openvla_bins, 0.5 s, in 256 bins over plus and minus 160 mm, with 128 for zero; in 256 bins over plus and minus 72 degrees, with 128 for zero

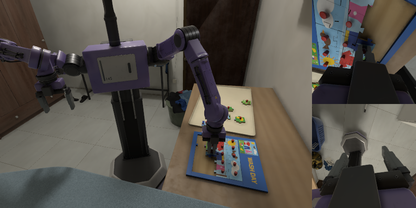R -410 15 736, 7 86 50, -99 13 -9, 94. L 261 216 815, 7 86 50, -99 -1 16, 11. Base. Camera 649, -7 -86 -50

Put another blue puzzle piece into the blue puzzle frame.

128 128 128 128 128 128 255 128 132 130 128 128 128 0 128 128 128
